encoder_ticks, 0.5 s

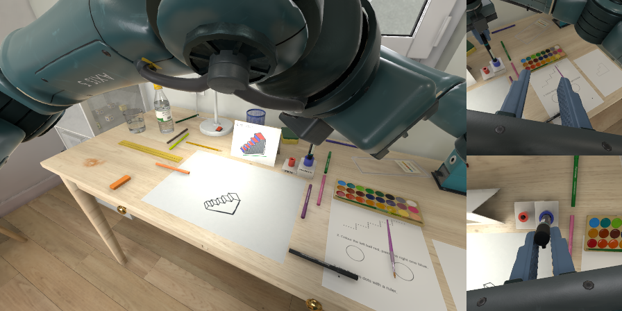R joints 97 27 -80 54 -100 94 40, 644 -249 181, 22 -4 -98, -25 -97 -1, 16. L joints 106 8 -64 120 -114 77 49, 325 -148 345, 50 -70 -51, -86 -46 -22, 34. Torso joints 245. Base. Camera 117 0 440, 82 0 -57, 0 -100 0
3154,2361,1137,2666,906,3123,2506,16,3254,2144,1321,3412,753,2928,2603,34,245,0,0,2048

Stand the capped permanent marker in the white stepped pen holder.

3140,2365,1134,2674,902,3108,2510,0,3254,2144,1321,3411,753,2928,2603,34,245,0,0,2048
